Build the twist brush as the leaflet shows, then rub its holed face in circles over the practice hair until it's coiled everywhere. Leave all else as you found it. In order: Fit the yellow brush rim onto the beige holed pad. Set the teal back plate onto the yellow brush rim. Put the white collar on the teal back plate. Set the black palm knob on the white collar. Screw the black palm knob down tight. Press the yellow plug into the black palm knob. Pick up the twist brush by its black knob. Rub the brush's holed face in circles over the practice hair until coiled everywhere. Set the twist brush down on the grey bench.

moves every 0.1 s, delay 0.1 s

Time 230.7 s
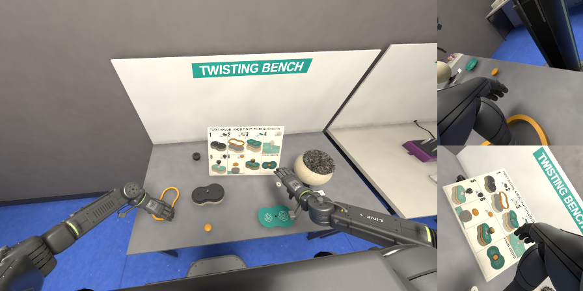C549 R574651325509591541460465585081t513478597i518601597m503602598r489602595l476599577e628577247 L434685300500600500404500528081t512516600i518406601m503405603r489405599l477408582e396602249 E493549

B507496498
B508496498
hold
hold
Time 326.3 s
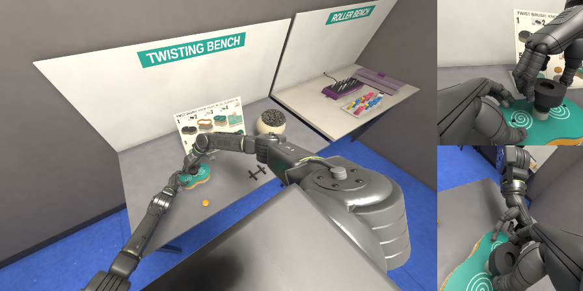C552 R469672343503600501404503471045t513510604i521568605m505568605r492534553l482533549e551599323 L458681335555570545555510417041t514487605i520433605m505434605r492466556l483467550e436622229 E469552

R498499499500574503500r500500498l501500498 Lm498504500
R498498500501575503500r500500498 Lt488499499
R499498502502577502500r500500498l500500498
R500498502502579501500t505522496i499489498r500500498l500500498
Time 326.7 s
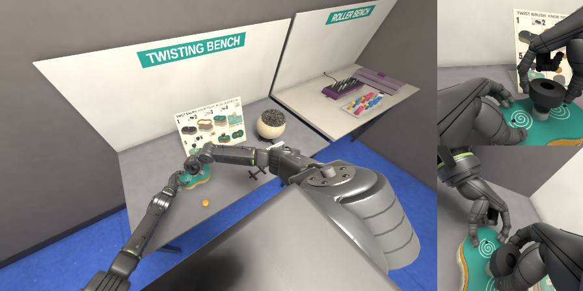C552 R469672342502600498417502556045t509509604i520566605m504567605r492534551l483533546e558609311 L458681335555570545555510417041t514488605i520433605m505434605r492466556l483467550e436622229 E469552

R500498503502581501500 Lm498503501
R501498502502581501500t506522496r500500498l500500498
R501498501503568500500
R500498500502545500500
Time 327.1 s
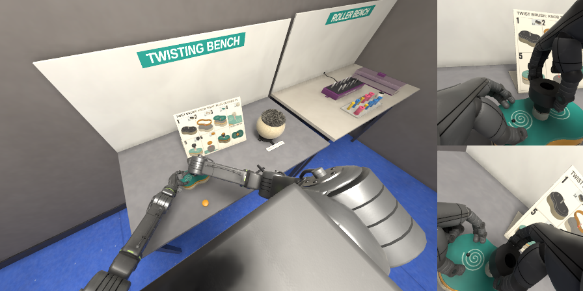C552 R469672343500600498476502597045t512508604i520566605m505566605r492534549l482533544e546621295 L458681335555570545555510417041t514487605i520433605m505434605r492466556l483467550e436622229 E469552

hold
Rm500489498r500501499l500501499
Lm499502500
Lt489499499
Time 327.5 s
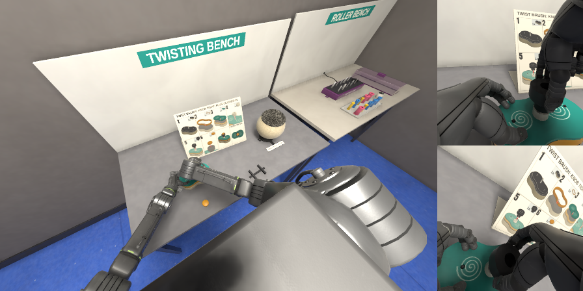C552 R469672343499600499495501600045t512509604i520566605m504566606r492535548l482534543e542623292 L458681335555570545555510417041t514488605i520433605m505434605r492466556l483467550e436622229 E469552

hold
R499498500501499500500t501512499i499495499m500494498
R499498499501498500500t501500500i501500500m500499500
R499499499500486500500t500499500i500501500m500501500
R499499499500467500500t500498500i500501500m500502500e529493518
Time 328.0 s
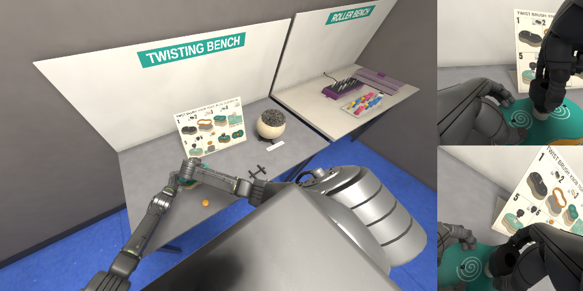C552 R469671343500600500494500600047t512508604i521567605m504567606r492535548l482534543e542622292 L458681335555570545555510417041t514487605i520433605m505434605r492466556l483467550e436622229 E469552

R499500499500448500500t500498500i500502500m500502500
R500500499500437500500t500497500i500503500m500502500 Lt488500499
R501500499500432500500i500504500m501504499r500499503l500499503
R501500499499431500500t501499500 Lm498502501
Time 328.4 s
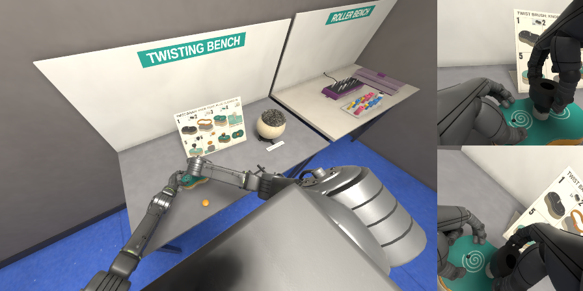C552 R469671342501600500445500583052t512505604i520570605m504570606r492535548l482534543e555617302 L458681335555570545555510417041t514487605i520433605m505434605r492466556l483467550e436622229 E469552

R502500499499431501500t501501500l500499505
R502500500499431501500r500500505
R503500503499432501500 Lt489501498
R502499504499432501500
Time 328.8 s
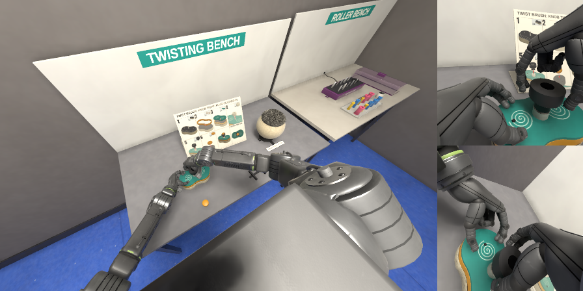C552 R469672341502600500403502522055t513505604i520572605m505573605r492534553l482533548e558604317 L458681335555570545555510417041t514487605i520433605m505434605r492466556l483467550e436622229 E469552

R501497504499432502500l500500501
R499496502499431502500r499500501l500500501
R498496500498441503500 Lm498501501
R498497499498461502500m500499500r500500501l501500501 Lm499500501
